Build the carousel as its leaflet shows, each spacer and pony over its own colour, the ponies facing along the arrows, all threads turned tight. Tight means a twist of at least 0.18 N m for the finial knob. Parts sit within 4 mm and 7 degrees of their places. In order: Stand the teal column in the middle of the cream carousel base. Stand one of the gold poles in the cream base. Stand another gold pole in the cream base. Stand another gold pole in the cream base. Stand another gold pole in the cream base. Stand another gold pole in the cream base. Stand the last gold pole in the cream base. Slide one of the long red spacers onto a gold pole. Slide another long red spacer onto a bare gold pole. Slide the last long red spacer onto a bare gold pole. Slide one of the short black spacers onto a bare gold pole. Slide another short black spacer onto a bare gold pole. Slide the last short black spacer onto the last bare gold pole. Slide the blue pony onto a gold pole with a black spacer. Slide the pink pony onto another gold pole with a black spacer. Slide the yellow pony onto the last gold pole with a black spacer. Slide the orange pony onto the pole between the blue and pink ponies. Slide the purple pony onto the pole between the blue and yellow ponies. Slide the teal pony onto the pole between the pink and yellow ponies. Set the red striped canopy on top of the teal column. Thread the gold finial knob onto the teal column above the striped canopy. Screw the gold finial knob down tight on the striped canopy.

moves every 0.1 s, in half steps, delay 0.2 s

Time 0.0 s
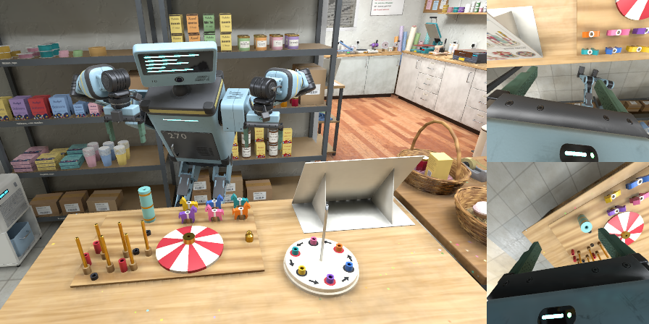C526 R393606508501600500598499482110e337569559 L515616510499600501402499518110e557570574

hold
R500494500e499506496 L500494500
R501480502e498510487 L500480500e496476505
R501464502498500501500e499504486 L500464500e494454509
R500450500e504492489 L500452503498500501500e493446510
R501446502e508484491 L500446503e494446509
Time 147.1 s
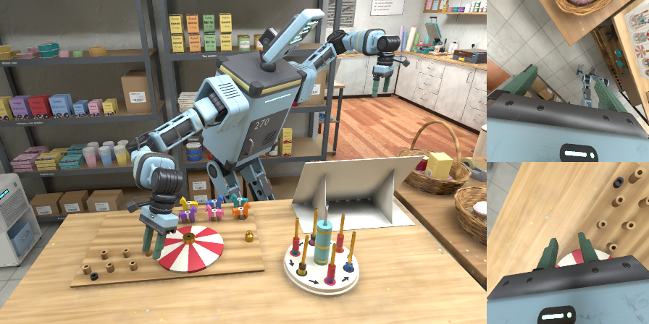C526 R425659417472591470429501570040e407614503 L654593608499600500432499427110e618541676

R398530504498548501500
R399532505498550501500
R402532503500548500500
R408532504500544500500
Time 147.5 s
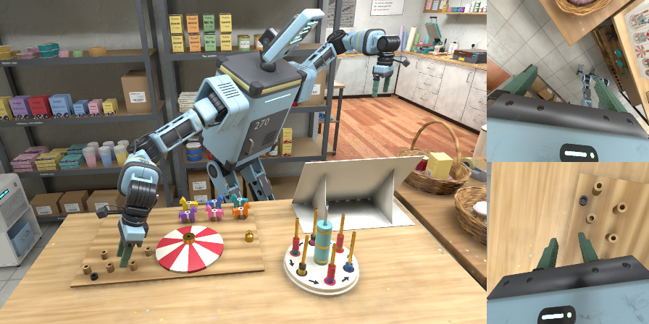C526 R405664418464591482456500590040e407615503 L654593608499600500432499427110e618541676

R430530503500534503500
R453526500500524503500
R479512498
R496502498
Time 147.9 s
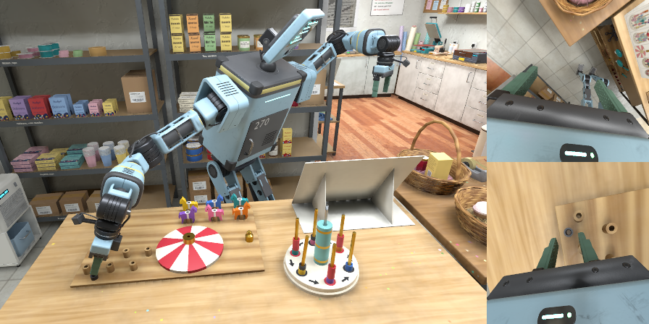C526 R385673419460591496489500599040e411614498 L654593607499600500432499427110e618541676

R500500500500500500500
hold
hold
R504514499
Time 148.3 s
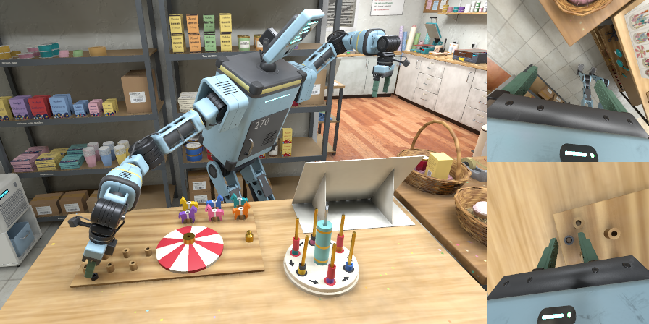C526 R383674419459591497492500600040e411614497 L654593608499600500432499427110e618541676

R504526499
R503530500
R502524499
R500514500
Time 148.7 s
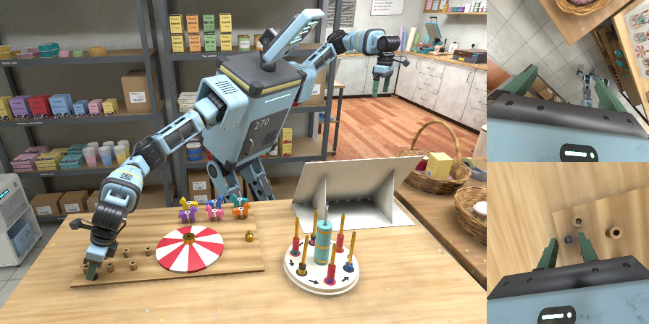C526 R384677419459591497492500600040e412615497 L654593608499600500432499427110e618541676

hold
hold
hold
R502500499500500500492
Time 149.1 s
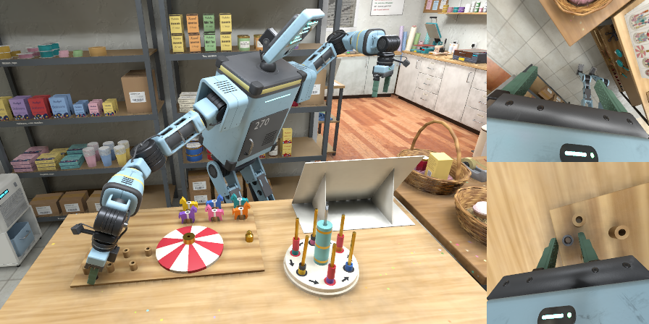C526 R384680419459591497492500600040e413616496 L654593608499600500432499427110e618541676

hold
hold
hold
R500500500500500500469
hold
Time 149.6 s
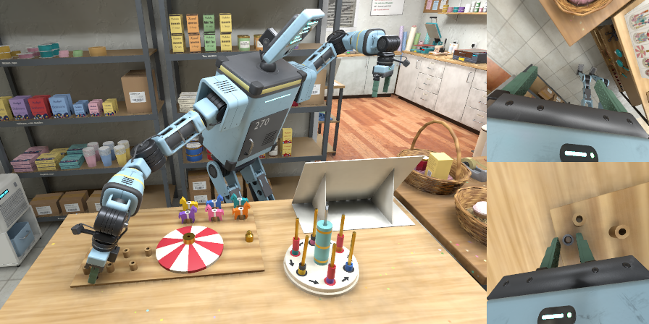C526 R384680419459591497492500600032e413616496 L654593607499600500432499427110e618541676

hold
hold
R500488500
R500468500
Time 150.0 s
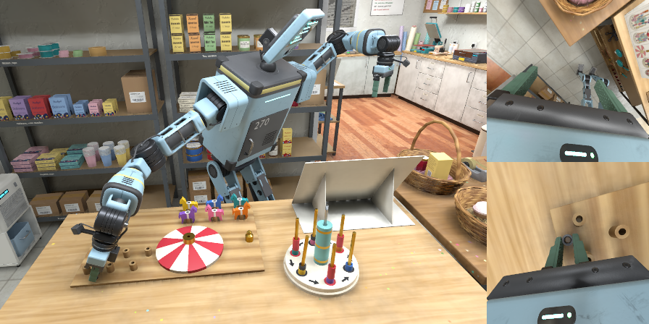C526 R384680419459591497492500600019e413616496 L654593608499600500432499427110e618541676

R512450499500498500500
R534444499500496500500
R559444499500494500500
R579446499500492500500
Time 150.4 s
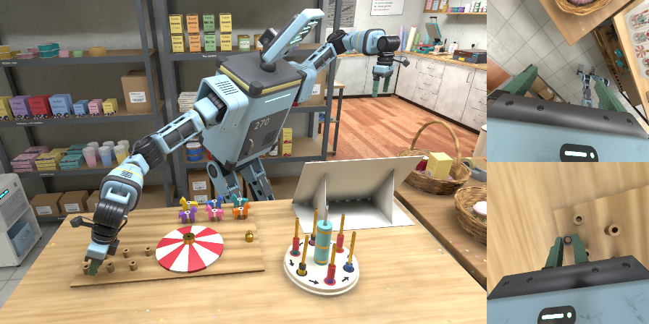C526 R388670419459591496491501600019e410613498 L654593608499600500432499427110e618541676

R589450499500490500500
R593454498502490499500
R596456498502490499500
R596458498500488500500
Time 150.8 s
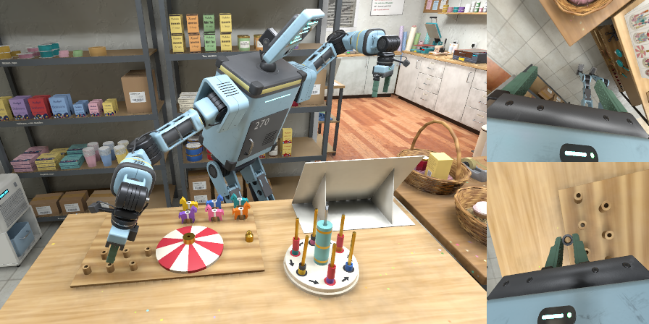C526 R406659418460591493483501599019e410611497 L654593608499600500432499427110e618541676

R596460498502488499500
R598460497502490499500
R599462496500490500500
R599464496500488500500
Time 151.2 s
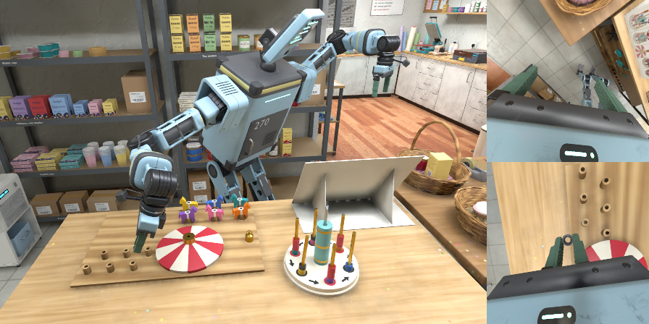C526 R427650418460591489475500597019e413606492 L654593608499600500432499427110e618541676

R598464497502488499500
R598464497500488497500
R598464497500490497500
R598466497502490499500
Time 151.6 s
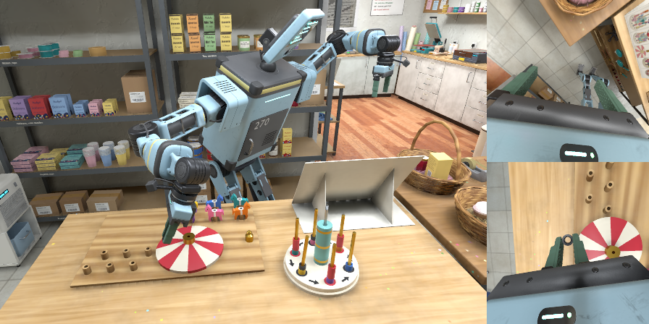C526 R449642417461591486466500594019e419590483 L654593607499600500432499427110e618541676

R600466498500488500500
R602468496499488498500e571430472
R602468496500488497500
R600470498500488497500
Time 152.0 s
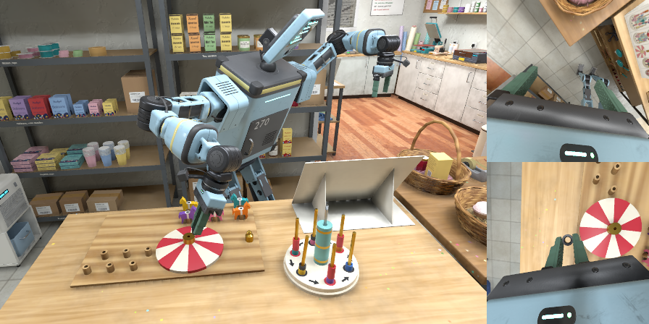C526 R471634417462591482459500591019e434569475 L654593608499600500432499427110e618541676

R600470498502490499500
R602470496500490500500
R602472496500488500500
R600472498499488498500
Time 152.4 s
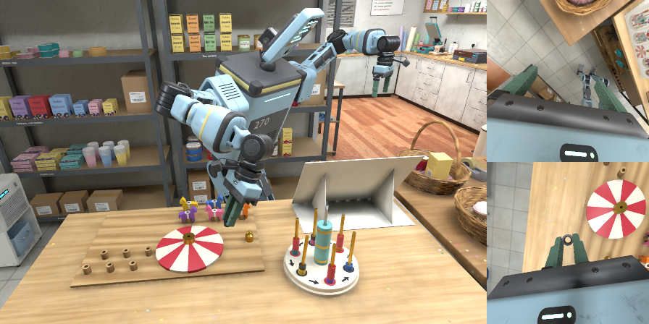C526 R493628416464591480451500587019e453559471 L654593608499600500432499427110e618541676

R590478498499488498500
R575486497500490500500
R549494499
R522498499
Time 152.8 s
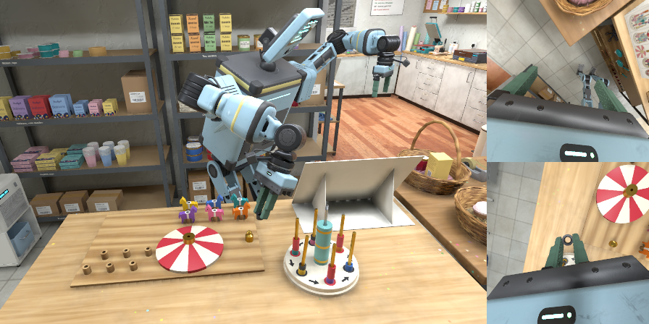C526 R513623416466591477444500583019e470555470 L654593608499600500432499427110e618541676

hold
hold
hold
R500500500500498500500
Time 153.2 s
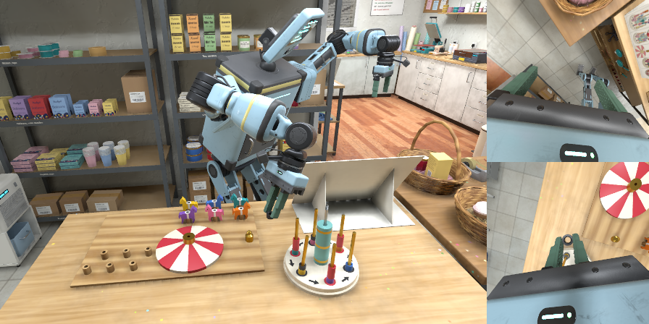C526 R516623416466591477444500583019e472554470 L654593608499600500432499427110e618541676

Re494504499
B502503500
B507508500
B513514500
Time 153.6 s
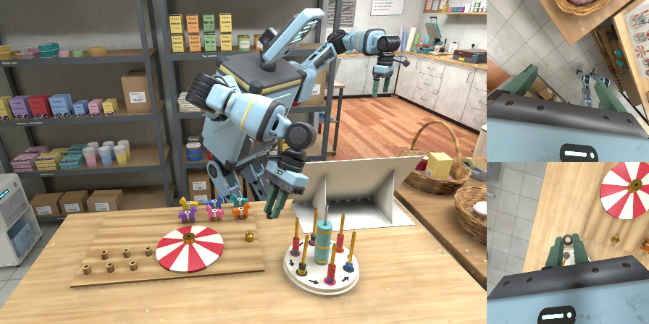C526 R516623416466591477443500582019e472555470 L654593608499600500432499427110e619541676

B518520500
R506500501 B522525500
B525528500
B527531500
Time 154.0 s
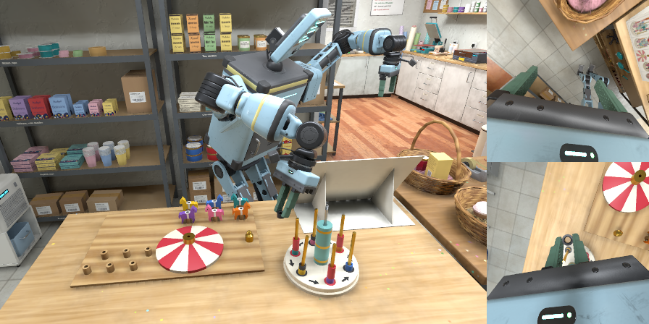C526 R527623417466591477443500582019e483555471 L665593608499600500432499427110e629541677

B529534500
B531535500
B531535500
B530534500
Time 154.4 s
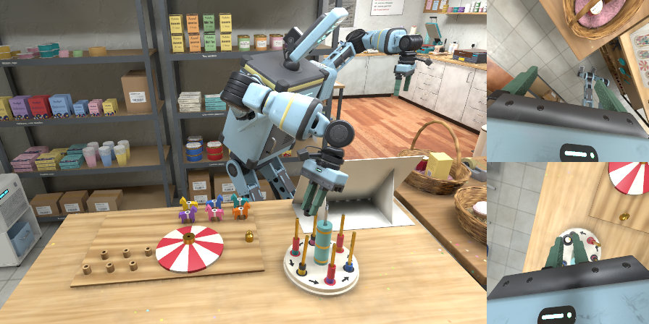C526 R546623419466591477443500582019e502555473 L684593611499600500432499427110e649541679

B528532500
B526529500
B523525500
B519521500
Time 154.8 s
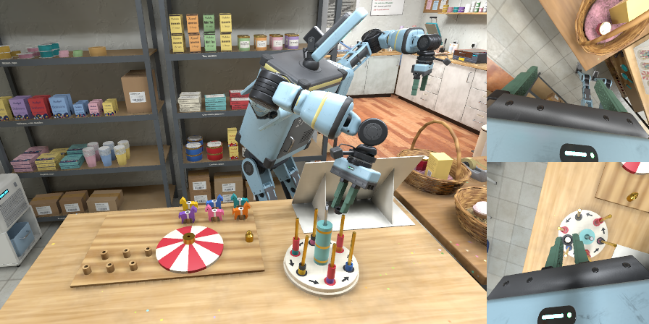C526 R566623421466591477443500582019e521555475 L704593612499600500432499427110e668541680

B514516500
B509511500
hold
hold
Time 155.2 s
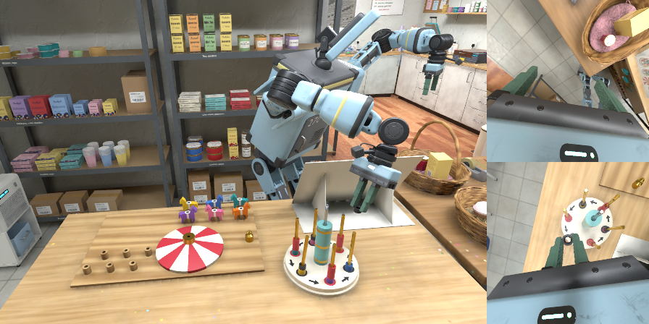C526 R576623422466591477443500582019e531555476 L714593613499600500432499427110e678541681

hold
hold
hold
hold
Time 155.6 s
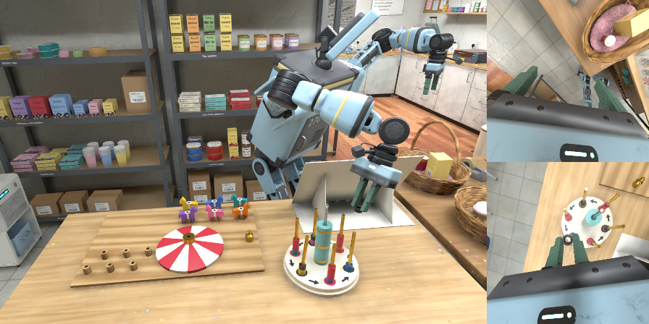C526 R575623422466591477443500582019e531555476 L713593613499600500432499427110e678541681

hold
hold
R500522500
R500546500
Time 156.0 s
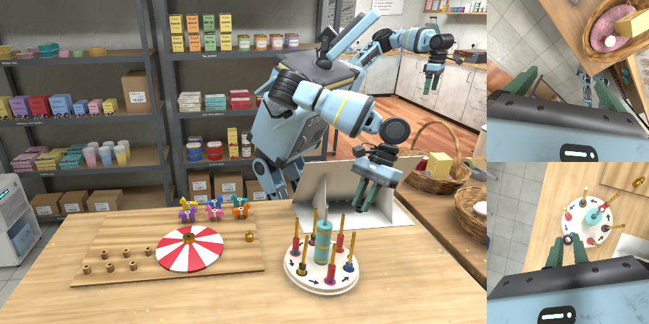C526 R576623422466591477443500582019e531555476 L713593613499600500432499427110e678541681

R498562501
R500562503
R498550501500502500500
R500532500
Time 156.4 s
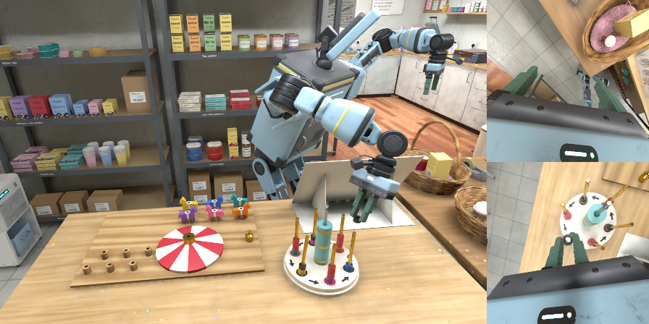C526 R576635422466591477443500582019e533559474 L714593613499600500432499427110e678541681

R501514502
hold
R500500500
hold
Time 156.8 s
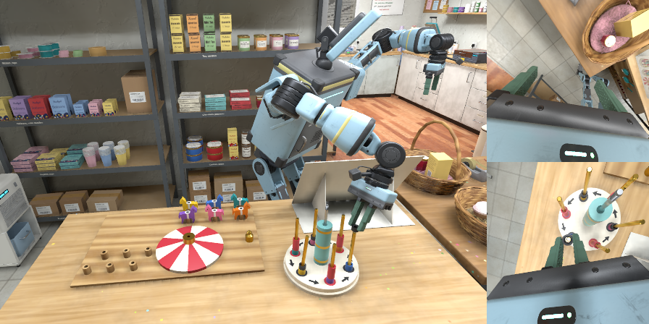C526 R576639422466591477444500583019e534561474 L714593613499600500432499427110e678541681

hold
hold
hold
R502498499
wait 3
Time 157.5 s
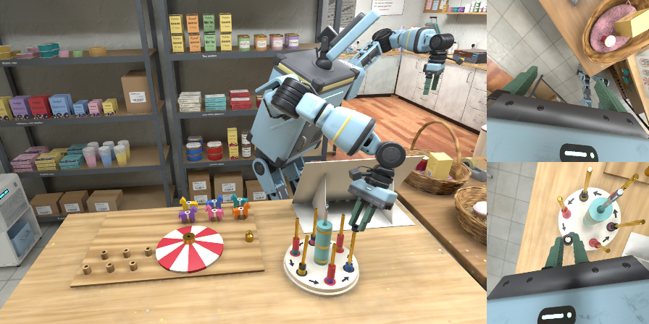C526 R576639422466591477444500583019e534561474 L714593613499600500432499427110e678541681

R500504500
R501508502
R501510502
R500510500
R500512500
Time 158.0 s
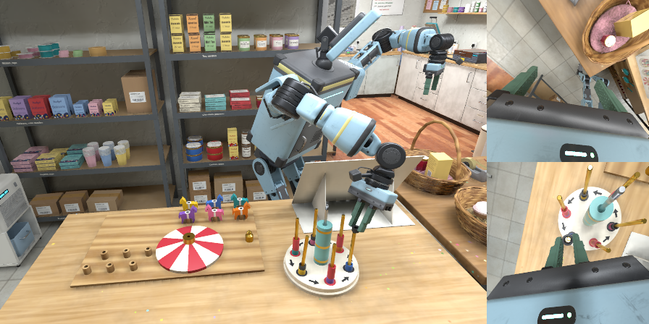C526 R576640422466591477444500583019e535561474 L714593613499600500432499427110e678541681

R500512500
R500512500
R500508500
hold
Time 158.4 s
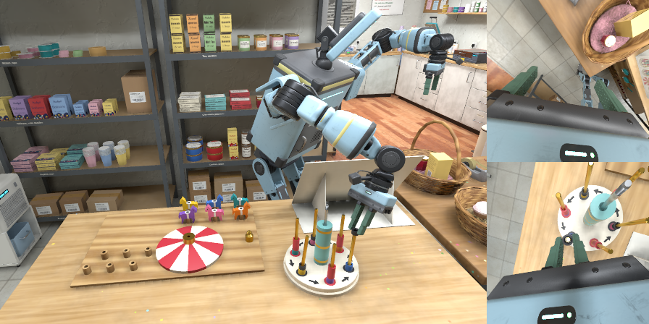C526 R576643422466591477444500583019e535562473 L714593613499600500432499427110e678541681

hold
R500516500
R502534499e505522494
R502550499
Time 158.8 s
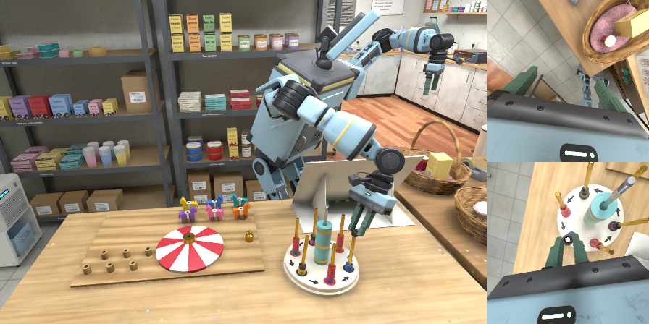C526 R576644422466591477444500583019e536563473 L713593613499600500432499427110e678541681

R502558499
R500562500
R500560500
R500560500
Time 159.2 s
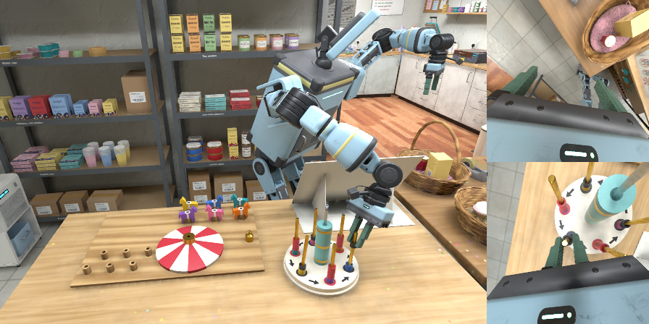C526 R576656422466591477444500583019e539569472 L714593613499600500432499427110e678541681

R500558500
R500546500
R500530500499500498516
R502514499
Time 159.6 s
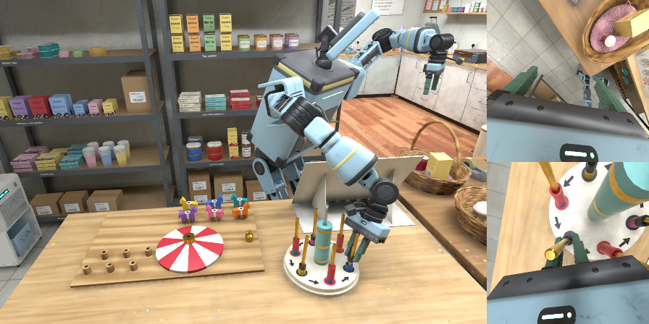C526 R576669422465591477444499583019e542576471 L713593613499600500432499427110e678541681

R502504499
hold
hold
hold
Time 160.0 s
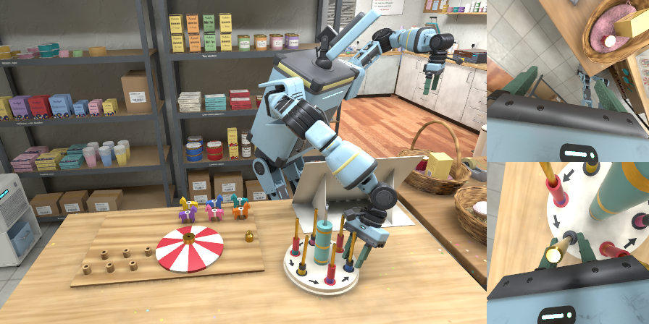C526 R576670422466591477444500583035e543577471 L714593613499600500432499427110e678541681

R500476500
R500450500e478474501
R500422500e474464502
R498404501
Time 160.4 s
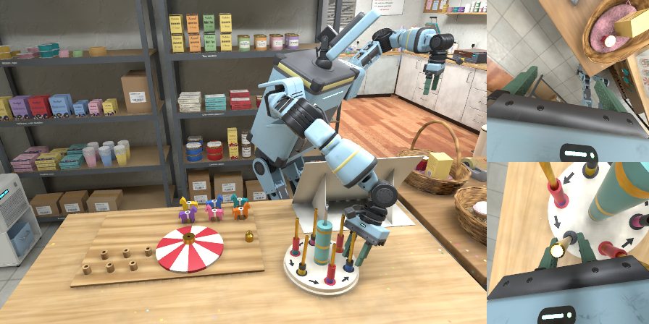C526 R576665422466591477444501583035e541574471 L714593613499600500432499427110e678541681

R502390499
R495398504
R486398511502502499500
R469406525503504498500e441460514
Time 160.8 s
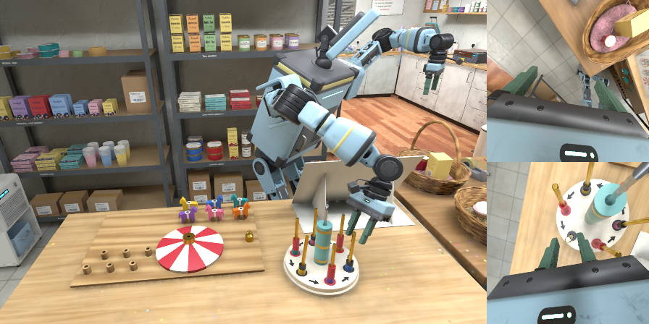C526 R576643422467591476444501583035e535562473 L714593613499600500432499427110e678540681

R448426541505506496500e415474516
R431446554504508495503
R420462560505512494500
R415478563507512492500
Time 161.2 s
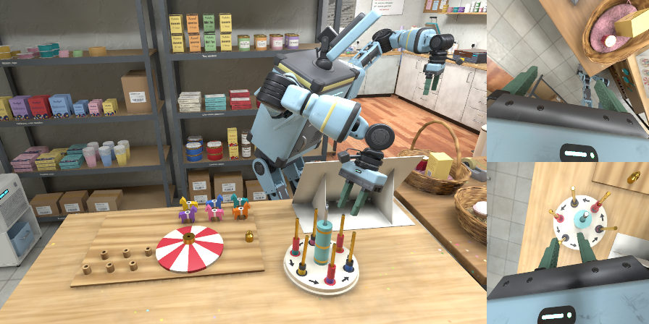C526 R566626431469593480447501585038e517556477 L714593613499600500432499427110e678541681

R413490567507512492500
R416498568505512494500e384582529
R421504564505510494500e395612530
R426508558505510494500e418634531
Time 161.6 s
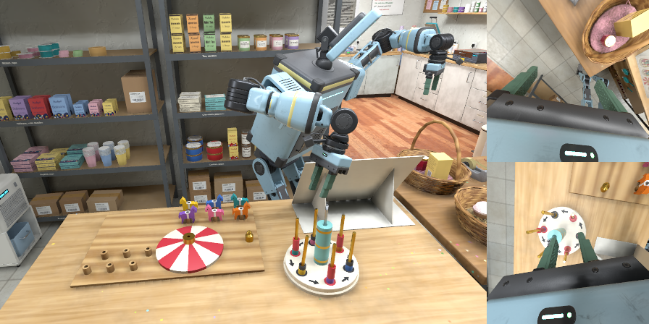C526 R547622445473595486455501589038e491566483 L714593613499600500432499427110e678541681

R448510544504508495500e455616523
R474508525e478558514
R486504511e489516508
R486502508501502502500e487498510 Le499496498
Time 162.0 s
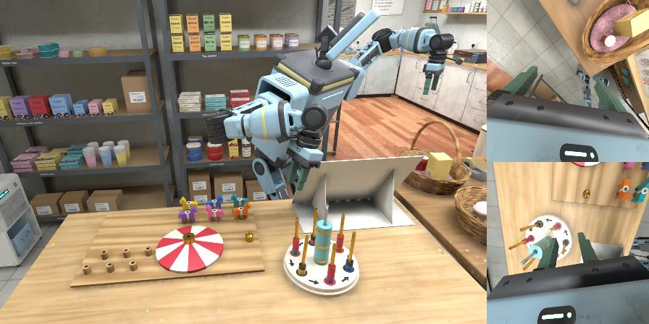C526 R536623454478597489459501591038e479589489 L713593613499600500432499427110e678541682

R484504509e486502508
R486500511502504499500e486502508
R487500510
R490500507
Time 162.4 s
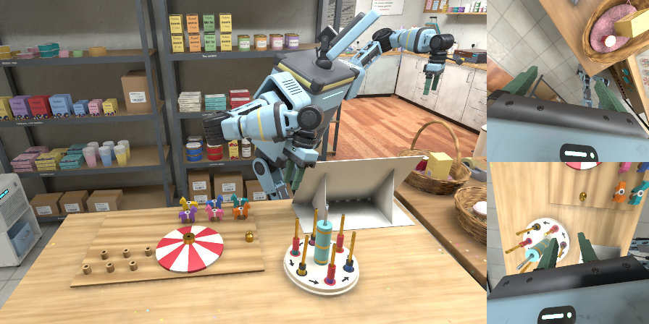C526 R533624456477597490461500592038e476589491 L713593613499600500432499427110e678541681

R490502507
R489502508502502499500
R489502508e487502510
R489502508e484498512
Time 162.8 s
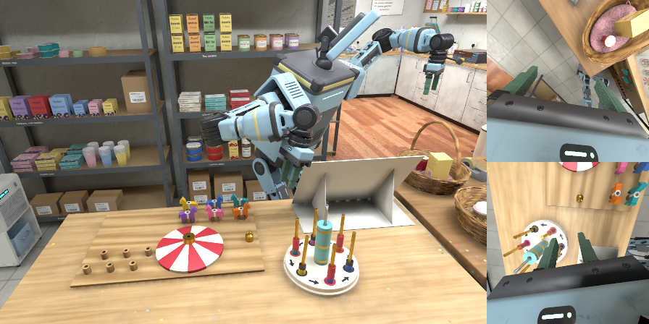C526 R530624458478597491462500592038e474592493 L714593613499600500432499427110e678540681

R489504508500502500500e487502512
R489502508499502498500e487506512
R489500508500502497500e487502512
R476506518503504498500e480510523
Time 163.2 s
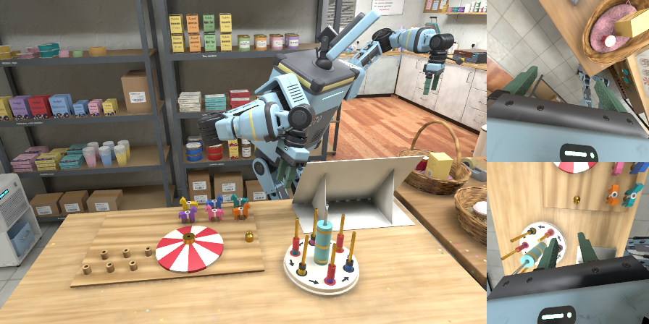C526 R528625460479597491463501593038e472592495 L714593613499600500432499427110e678540681

R450512540502506496500e453524555
R426520558502508493500e436532588
R415524566503510490500e434528609
R417524567503512490500e440522617 Le501500502
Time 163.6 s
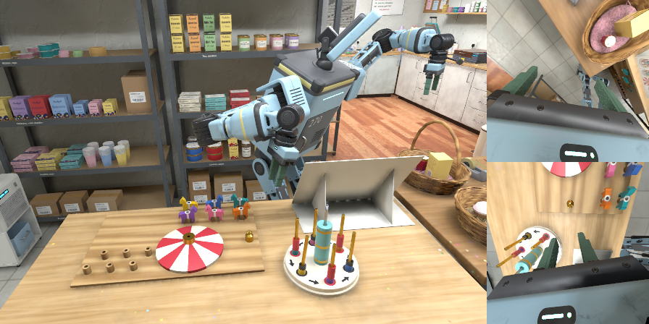C526 R517627468482598493467500594038e463596507 L714593613499600500432499427110e678541681

R419530565504512492500e451516621
R419532563504510492500e461508629
R421534561503510490500e474512632
R421538561503510490500
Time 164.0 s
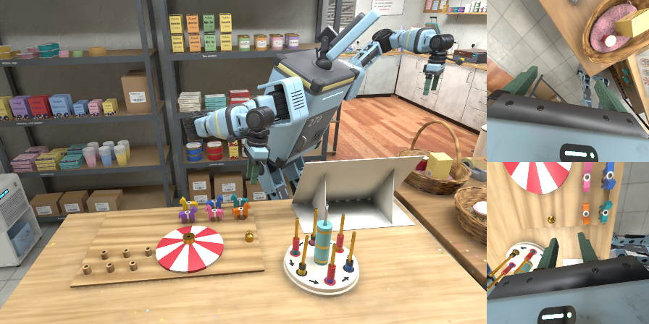C526 R499634482488599496475500597038e451600535 L714593613499600500432499427110e678541682

R423542560501510492500
R426548558502510493500
R429554555502510493500
R434562552501508492500
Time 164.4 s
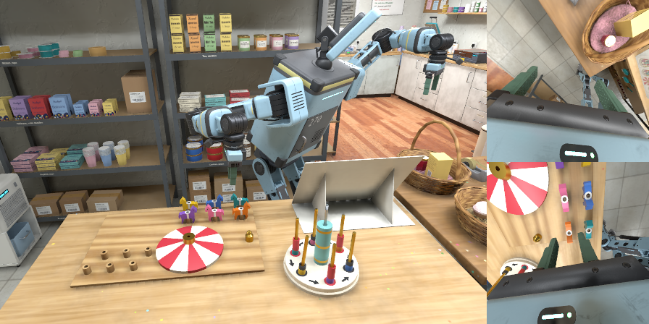C526 R482643495495600499482500598038e451606563 L713593613499600500432499427110e678541681

R442572546501506494500
R455574533502506496500
R476562518
R492542506
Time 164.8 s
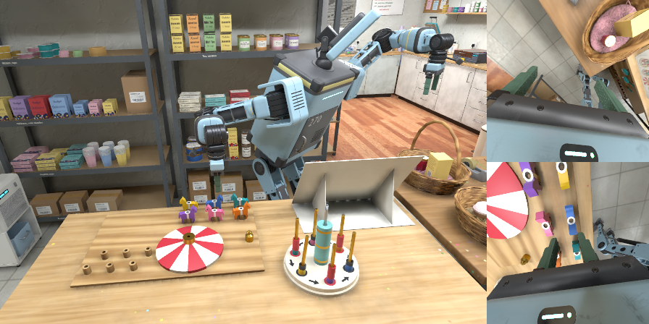C526 R469658505500600500488500599038e457611581 L713593613499600500432499427110e678541681

R498520501
hold
hold
R497516500500502500500
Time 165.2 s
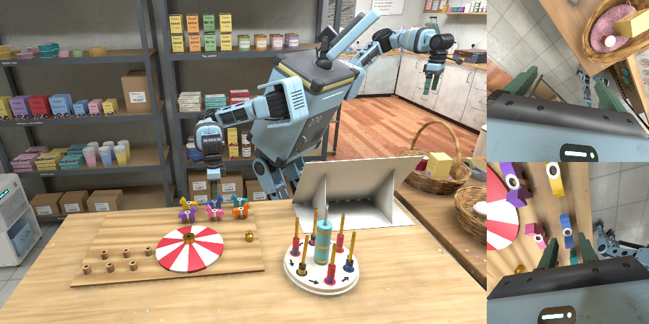C526 R468664506500600500488500599038e458613582 L714593613499600500432499427110e678541681

R493534500
R494538499499502498500
R499530498
R500518500
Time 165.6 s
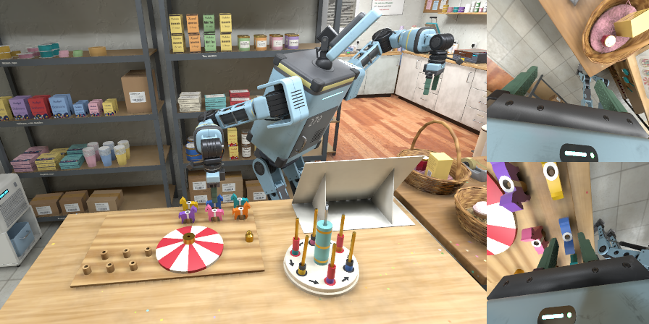C526 R467670506500600500489500599038e459615583 L713593613499600500432499427110e678541681

hold
hold
hold
R500500500500500500462
hold
